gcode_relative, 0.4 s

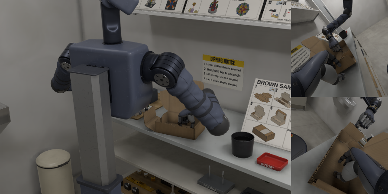R 472 -102 18, 1 1 -100, -3 100 1, 18, tips 15 24 125, 14 70 126, 7 44 74, -10 40 66, -21 39 60. L 458 142 78, 1 -36 -93, -3 93 -36, 13, tips 15 -26 124, 15 -65 125, 6 -44 74, -10 -40 66, -21 -39 59. Base. Camera -1136 -871 878, 79 49 -36, 51 -86 -4

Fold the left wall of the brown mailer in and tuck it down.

T1 G91 G1 X0.0 Y0.0 Z0.0 A0.0 B0.0 C0.0 S16.5
T1 M100 (thumb) 0.1 2.9 -0.7
T1 M100 (index) 0.6 -2.2 -1.1
T2 G91 G1 X1.7 Y-50.7 Z11.7 A-10.6 B-0.4 C0.4 S17.5
T2 M100 (index) -0.3 -3.7 0.5
